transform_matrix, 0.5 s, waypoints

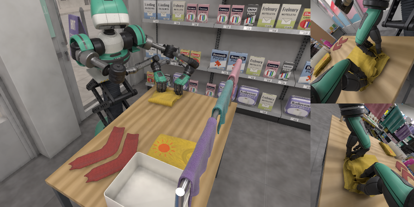R 406 177 23, 4 -1 -100, 95 -32 4, 2, tips 15 37 126, 21 56 126, 4 52 126, -13 47 122, -27 49 109. L 500 232 21, -1 -4 -100, 9 99 -4, 0, tips 15 -39 126, 22 -53 126, 4 -54 125, -12 -47 122, -28 -49 109. Base. Camera 1228 -638 666, -62 56 -55, 68 74 -2
right matrix: 0.315 0.948 0.044 0.406 0.949 -0.315 -0.007 0.177 0.008 0.044 -0.999 0.023; gripper: 0.002; thumb: 0.015 0.037 0.126; index: 0.021 0.056 0.126; middle: 0.004 0.052 0.126; ring: -0.013 0.047 0.122; little: -0.027 0.049 0.109
left matrix: -0.996 0.093 -0.010 0.500 0.094 0.995 -0.039 0.232 0.006 -0.040 -0.999 0.021; gripper: 0.000; thumb: 0.015 -0.039 0.126; index: 0.022 -0.053 0.126; middle: 0.004 -0.054 0.125; ring: -0.012 -0.047 0.122; little: -0.028 -0.049 0.109
base: 0.000 0.000 0.000

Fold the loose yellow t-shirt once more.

right matrix: 0.315 0.949 0.037 0.406 0.949 -0.314 -0.008 0.178 0.004 0.037 -0.999 0.024; gripper: 0.000; thumb: 0.017 0.058 0.119; index: 0.020 0.043 0.122; middle: 0.004 0.049 0.124
left matrix: -0.996 0.092 -0.013 0.501 0.093 0.995 -0.034 0.233 0.010 -0.035 -0.999 0.023; thumb: 0.016 -0.058 0.119; index: 0.020 -0.042 0.122; middle: 0.004 -0.048 0.123; little: -0.027 -0.049 0.109
